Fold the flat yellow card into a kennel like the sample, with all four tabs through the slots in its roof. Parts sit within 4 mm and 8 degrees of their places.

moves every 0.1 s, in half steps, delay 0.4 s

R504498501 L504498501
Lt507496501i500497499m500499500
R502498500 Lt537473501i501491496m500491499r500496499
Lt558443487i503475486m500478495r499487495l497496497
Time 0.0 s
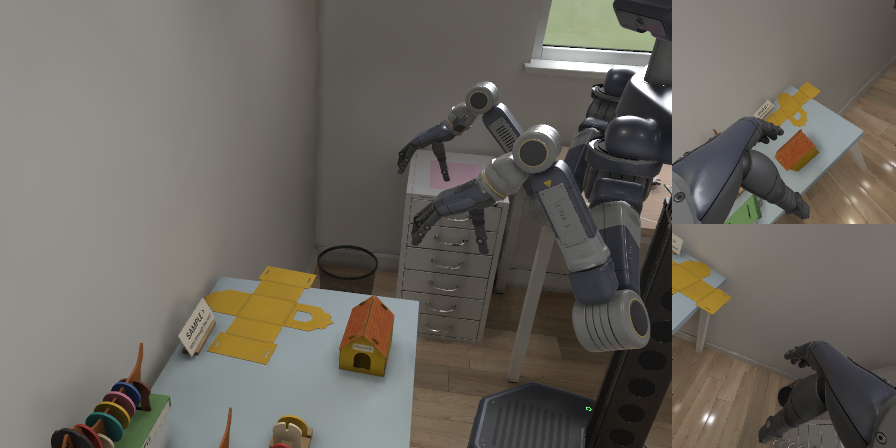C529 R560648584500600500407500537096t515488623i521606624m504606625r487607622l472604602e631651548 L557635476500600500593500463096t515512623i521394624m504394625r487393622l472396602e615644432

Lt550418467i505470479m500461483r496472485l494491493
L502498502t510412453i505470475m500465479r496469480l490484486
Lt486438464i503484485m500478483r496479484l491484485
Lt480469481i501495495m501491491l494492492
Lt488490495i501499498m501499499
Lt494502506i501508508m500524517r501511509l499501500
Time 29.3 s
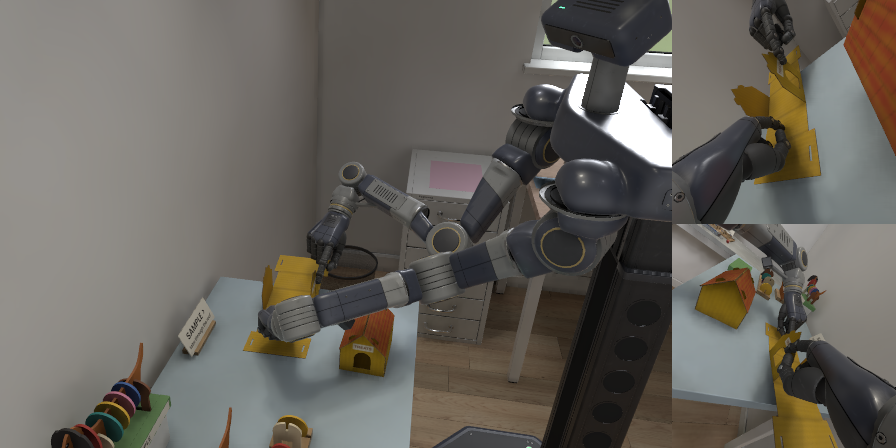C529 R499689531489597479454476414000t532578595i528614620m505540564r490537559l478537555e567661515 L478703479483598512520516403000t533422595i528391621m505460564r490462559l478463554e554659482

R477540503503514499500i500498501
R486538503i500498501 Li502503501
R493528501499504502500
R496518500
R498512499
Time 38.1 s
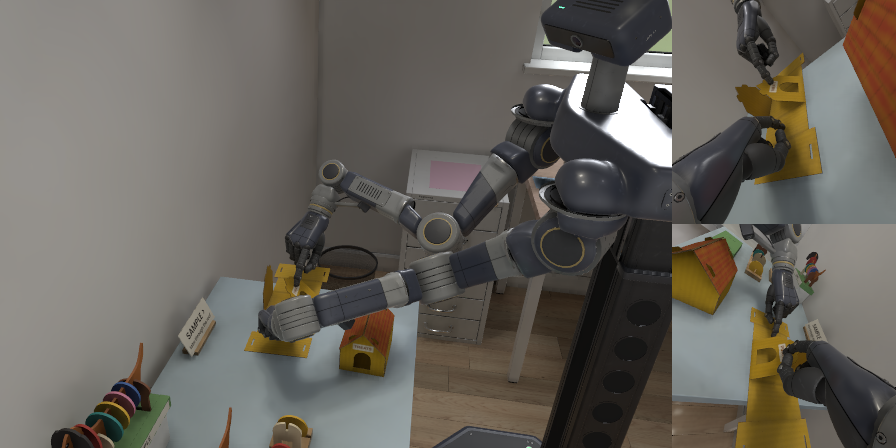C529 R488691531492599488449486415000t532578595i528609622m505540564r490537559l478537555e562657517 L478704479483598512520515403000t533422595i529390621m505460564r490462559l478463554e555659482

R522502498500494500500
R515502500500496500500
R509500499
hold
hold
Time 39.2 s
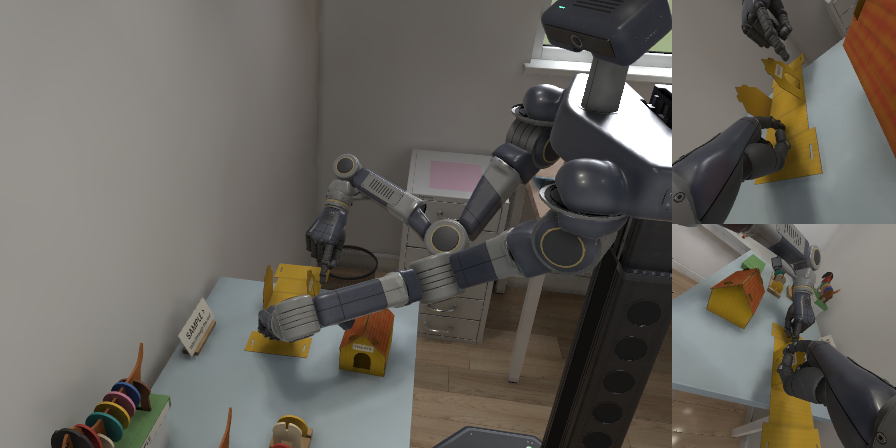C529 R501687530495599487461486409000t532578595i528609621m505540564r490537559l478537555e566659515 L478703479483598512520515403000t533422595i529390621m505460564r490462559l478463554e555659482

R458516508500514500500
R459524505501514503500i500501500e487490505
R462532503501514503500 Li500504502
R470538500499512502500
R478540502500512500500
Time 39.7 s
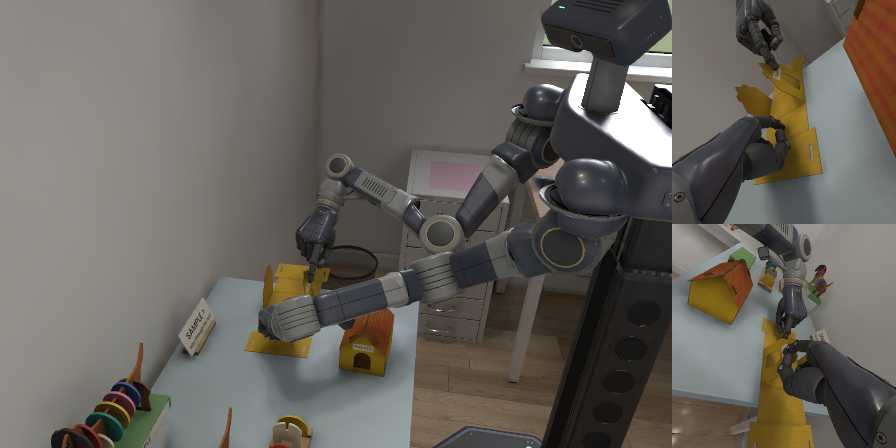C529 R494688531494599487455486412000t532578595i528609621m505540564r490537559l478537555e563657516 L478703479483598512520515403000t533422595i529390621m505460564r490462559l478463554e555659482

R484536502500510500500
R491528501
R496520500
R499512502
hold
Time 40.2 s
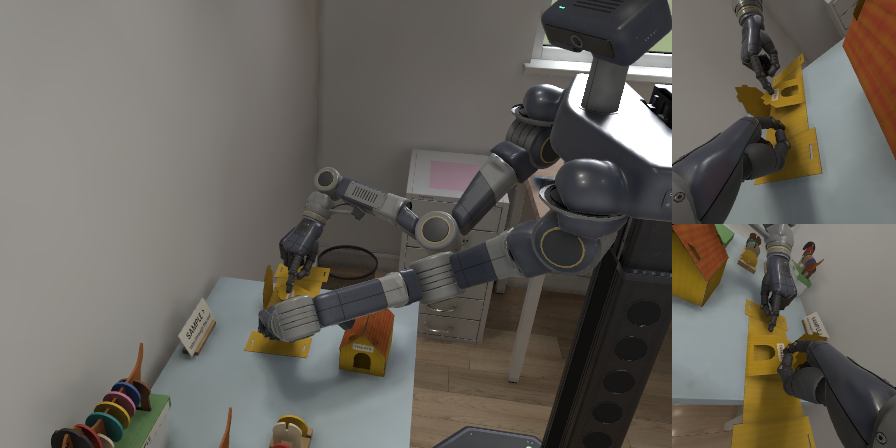C529 R484697531493599488445486418000t532578595i529610621m505540564r490537559l478537555e561657518 L478703479483598512520515403000t533422595i529390622m505460564r490462559l478463554e555659482

R502502501i500499501 Li501503501
hold
Ri500498501
hold
hold
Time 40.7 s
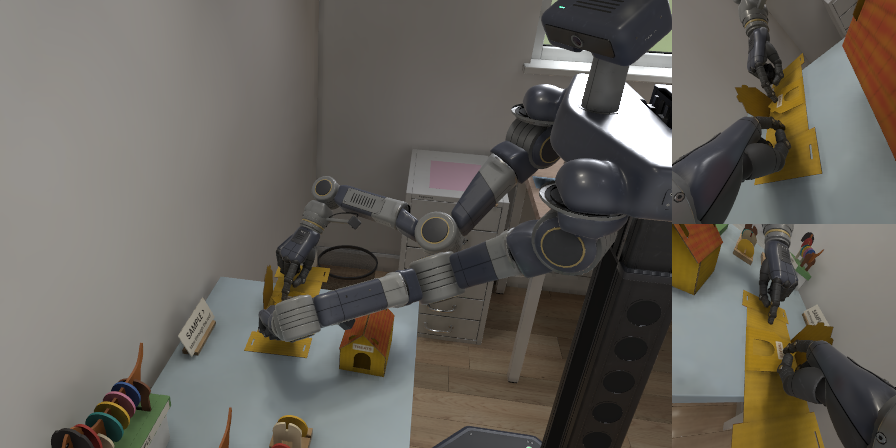C529 R482701532492599488443485419000t532578595i529611621m505540564r490537559l478537555e561658519 L478703479483598512520515403000t533422595i528390622m505460564r490462559l478463554e555659482

Li502504501
hold
Ri499498501
hold
hold
Ri499498500
hold
Ri499498500
hold
Ri499497501
Ri499496502
hold
hold
Li501504501
Ri500497501
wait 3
Li501505502
hold
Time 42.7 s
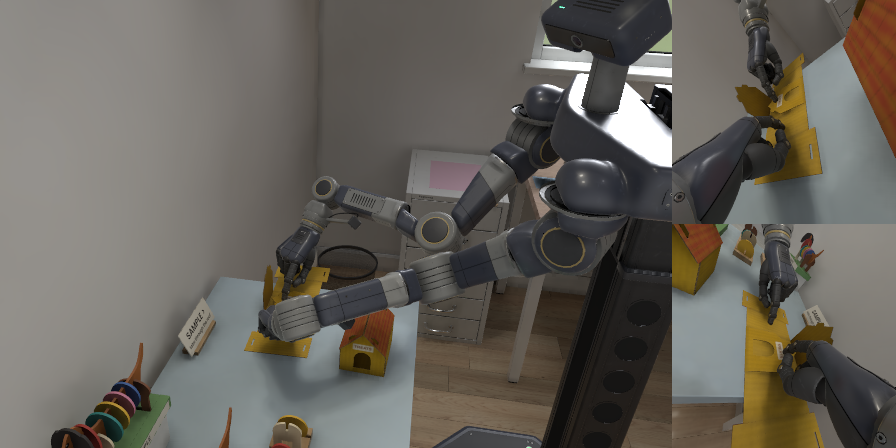C529 R482701532492599488443485419000t532578595i529610621m505540564r490537559l478537555e561658519 L478703479483598512520515403000t533422595i529390621m505460564r490462559l478463554e555659482

hold
Li501504502
hold
Ri499497502
hold
hold
Ri499496501
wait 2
Ri499497501
hold
Li501504501
hold
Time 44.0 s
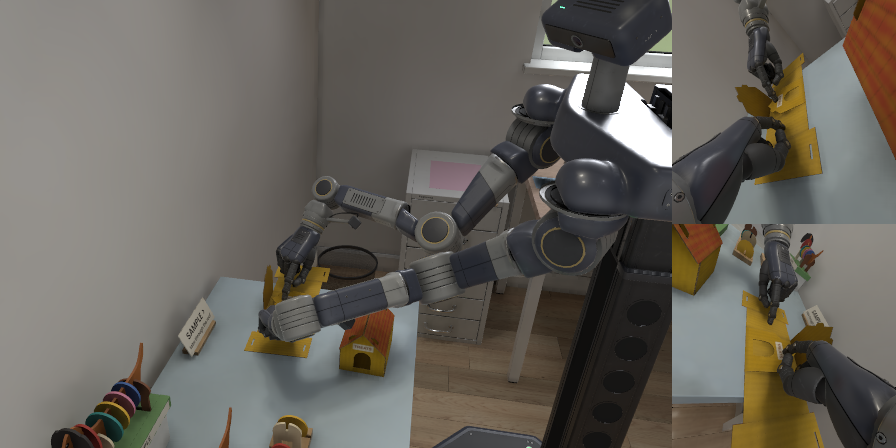C529 R482701531492599487443485419000t532578595i529610622m505540564r490537559l478537555e561658519 L478703479483598512520515403000t533422595i529390622m505460564r490462559l478463554e555659482

hold
hold
Ri499497500
hold
hold
R502502501
Ri500498501
hold
hold
Ri499497502
hold
Ri499496502
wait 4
R506488500
R511474500503498499500
R518458499502492501500i500499500
R527450498502488501500i501502499e493488491
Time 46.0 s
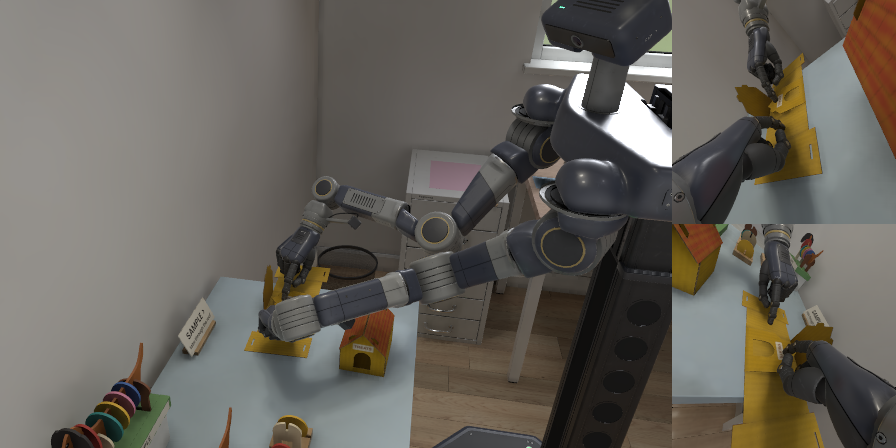C529 R482701531492599487443485419000t532578595i529610621m505540564r490537559l478537555e561658519 L478703479483598512520515403000t533422595i529390621m505460564r490462559l478463554e555659482

R536452496500486500500i501503499
R541460495498486499500
R543474496501486498500
R540484497501488498500
R536492496500490500500
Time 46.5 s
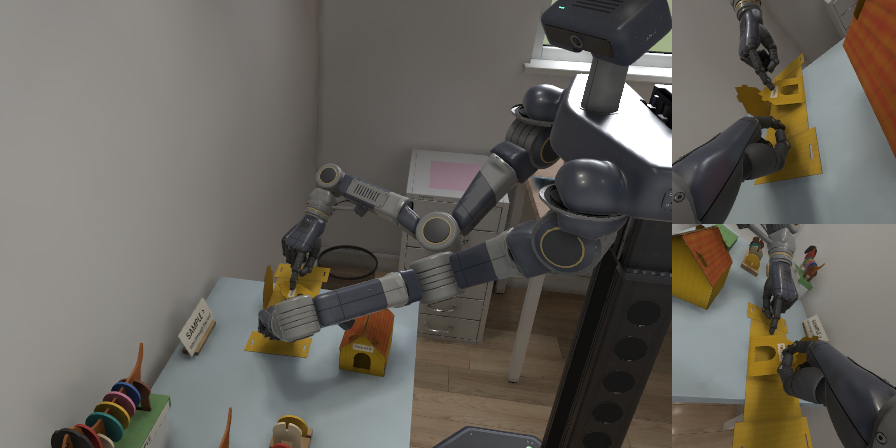C529 R487692531492599488448486416000t532578595i529608622m505540564r490537559l478537555e561657517 L478703479483598512520516403000t533422595i529390621m505460564r490462559l478463554e554659482

R532498496500492500500
R525500497498494499500
R518500499498494499500 Li500504502
R512502498
hold
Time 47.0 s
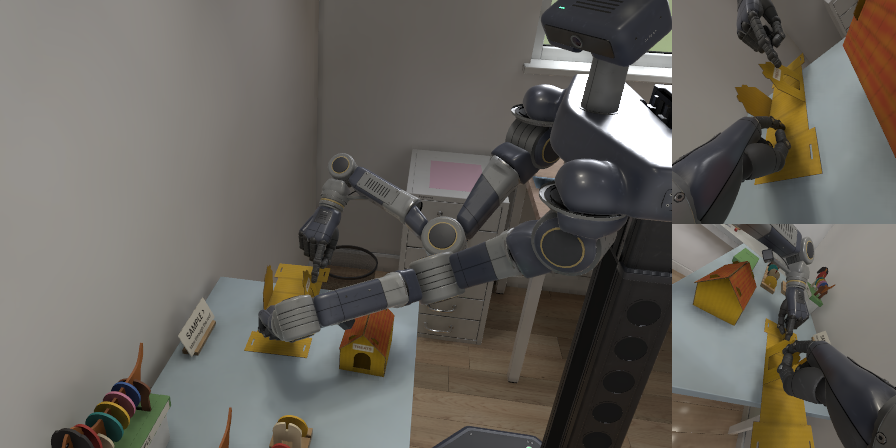C529 R498687530494599488458486410000t532578595i529610622m505540564r490537559l478537555e564658515 L478703479483598512520515403000t533422595i529390621m505460564r490462559l478463554e555659482

hold
Li501503501
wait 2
R501494498 Li501503500
R497490497500502500500
R482496501500506500500e487486499
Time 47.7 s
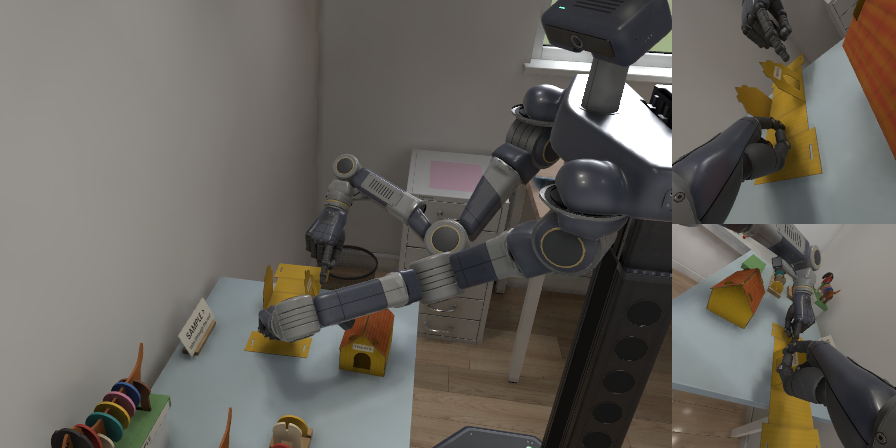C529 R501687530495599487461486409000t532578595i529610622m505540564r490537559l478537555e566660515 L478703479483598512520515403000t533422595i528390622m505460564r490462559l478463554e554659482

R465506507500510500500e481482505 Li501504501
R457512510500512500500 Li501505502
R458516508502514501500 Li501504502
R459522505501514503500
R462532503499514502500 Li501504502
R469538502500514500500
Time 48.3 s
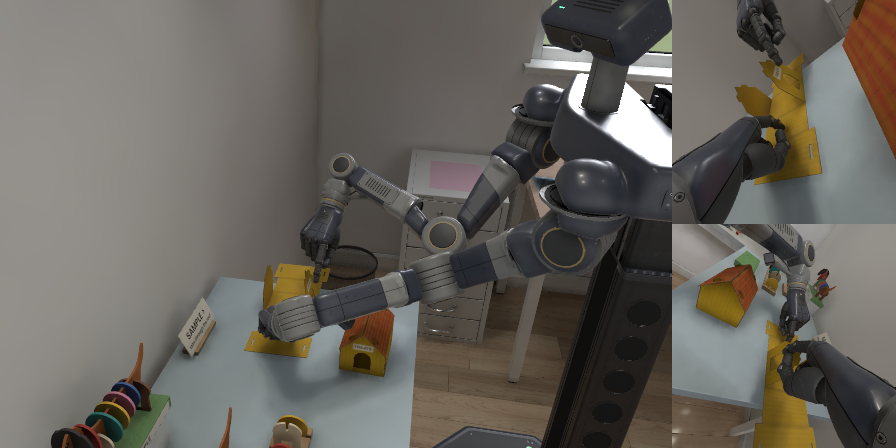C529 R498686530494599487458486410000t532578595i529610622m505540564r490537559l478537555e563657515 L478704479483598512520515403000t533422595i529390621m505460564r490462559l478463554e555659482

R476540501500512500500
R484536502499508502500
R491528501
R497518501502502501500
R500512500
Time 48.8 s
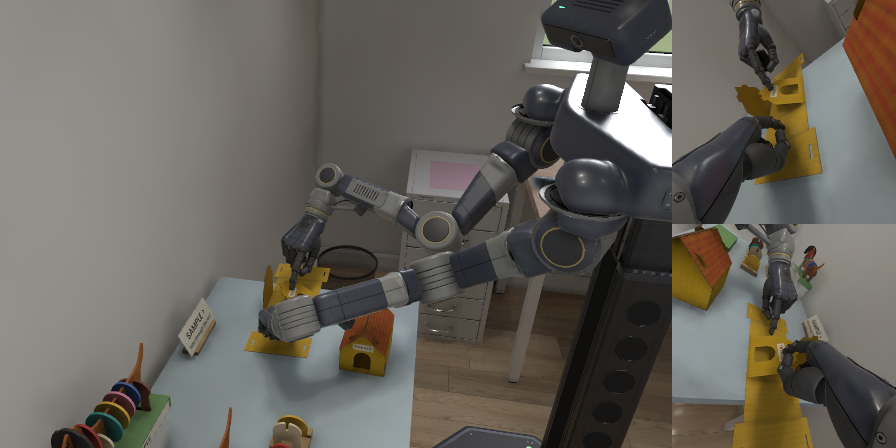C529 R485694531493599488446486417000t532578595i529610622m505540564r490537559l478537555e561657518 L478703479483598512520515403000t533422595i529390621m505460564r490462559l478463554e555659482

R500506500
R502504501500500500500
Ri499499500 Li501504501
hold
hold
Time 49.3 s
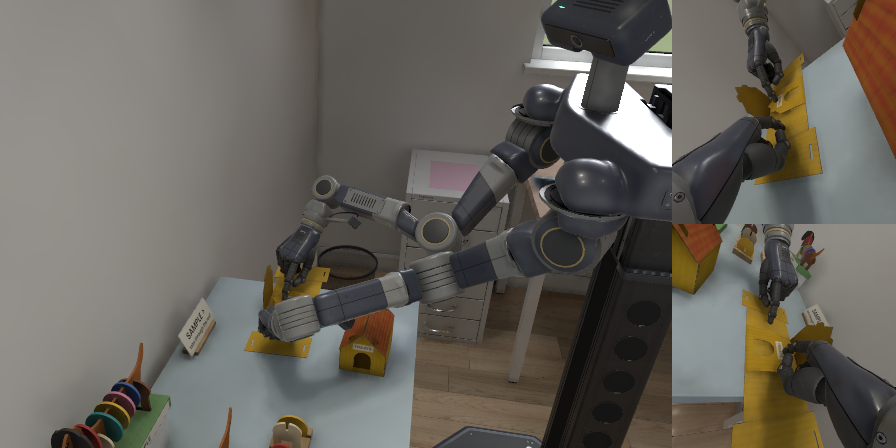C529 R482701532492599489443486419000t532578595i529610621m505540564r490537559l478537555e562658519 L478703479483598512520515403000t533422595i529390621m505460564r490462559l478463554e555659482

hold
Ri498499501
hold
Ri498498501
hold
hold
hold
Ri499498501
hold
hold
hold
hold
hold
Ri499497501 Li501504502
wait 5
Li502504501
hold
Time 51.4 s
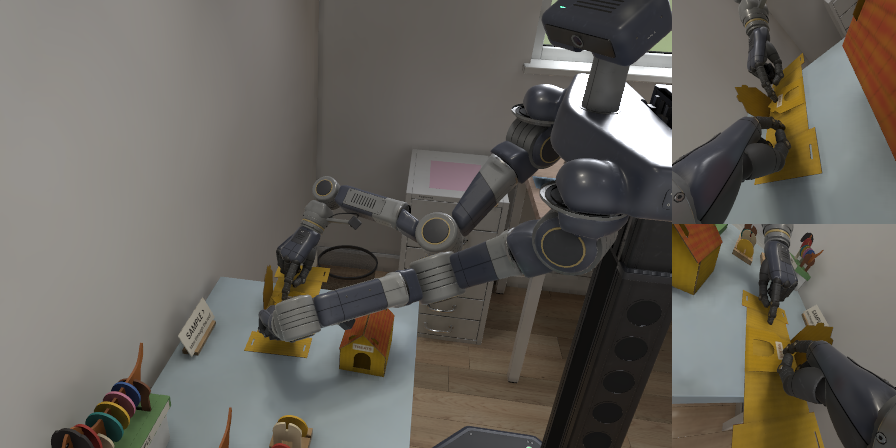C529 R482701532492599488443485419000t532578595i529610621m505540564r490537559l478537555e562658519 L478703479483598512520515403000t533422595i529390621m505460564r490462559l478463554e555659481

hold
hold
Li501504501
hold
hold
hold
hold
hold
Li501504502
hold
hold
hold
hold
hold
hold
hold
hold
Li501504501
hold
hold
hold
hold
hold
hold
hold
hold
hold
hold
Li500504501
hold
Ri498498501
hold
Li501505502
hold
Ri499497501
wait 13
Li501505502
hold
hold
hold
hold
hold
hold
hold
Li502504502
hold
hold
R504490500e497492492 Li501503501
R511474500503498499500
R518458499503492499500i500499500
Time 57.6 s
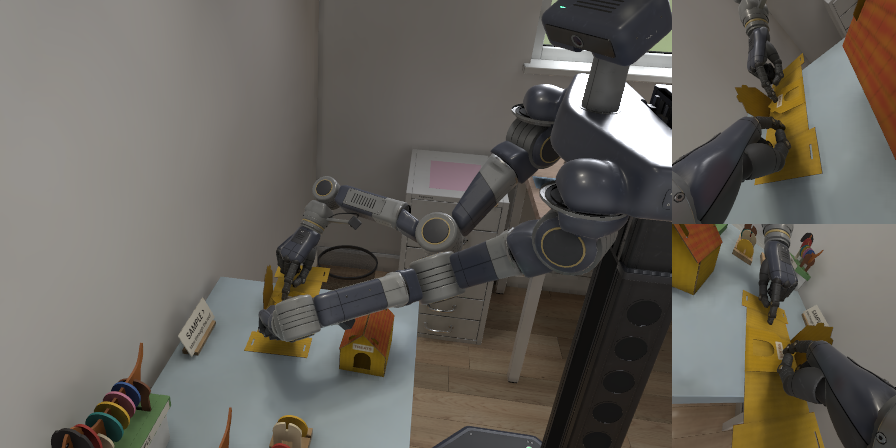C529 R482701532492599488443485419000t532578595i529610621m505540564r490537559l478537555e562658519 L478703479483598512520515403000t533422595i529390622m505460564r490462559l478463554e555659482

R527450498500488500500i501502499
R536452498500486500500 Li501503501
R543460496500484500500
R543474496500486500500
R541484495500488500500
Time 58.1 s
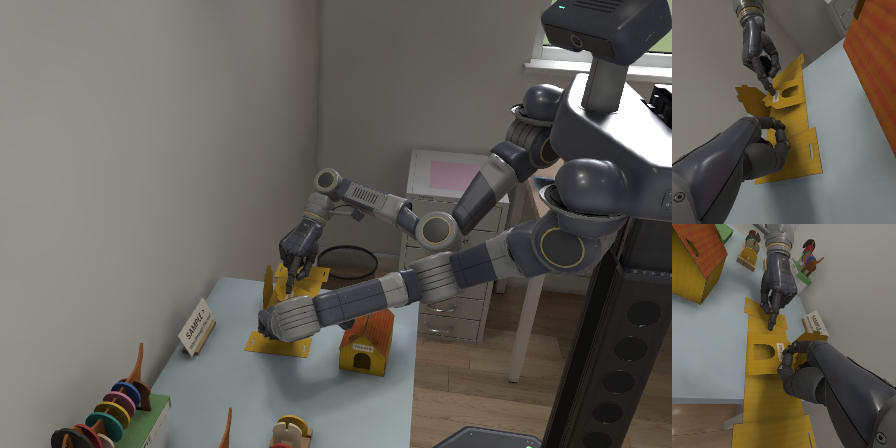C529 R485695531492599489446486417000t532578595i528608622m505540564r490537559l478537555e561657518 L478703479484598512520516403000t533422595i529390622m505460564r490462559l478463554e554659481

R536492496499490497500e508502492
R531498498499492497500 Li501503500
R524500499500494500500
R518502499500496500500 Li500504501
R512500498
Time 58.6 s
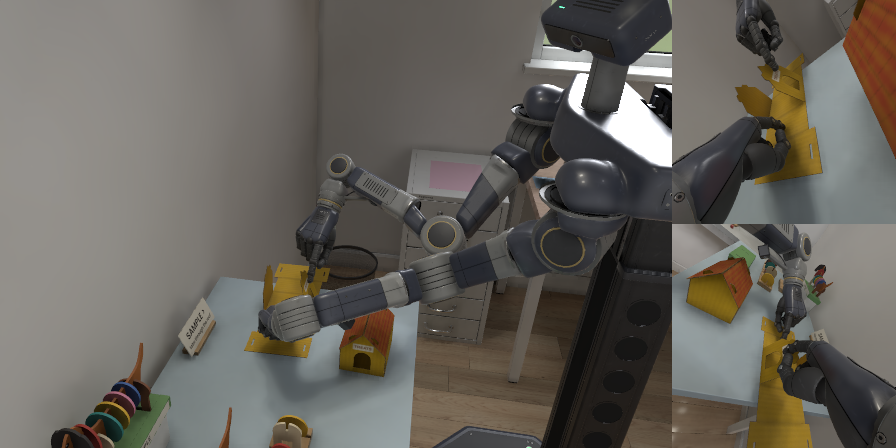C529 R496687530493599488457486411000t532578595i529610621m505540564r490537559l478537555e563658516 L478703479483598512520515403000t533422595i529390622m505460564r490462559l478463554e555659482

Li500505502
Li500504502
hold
R499498502500498500500
R494482508501496498500
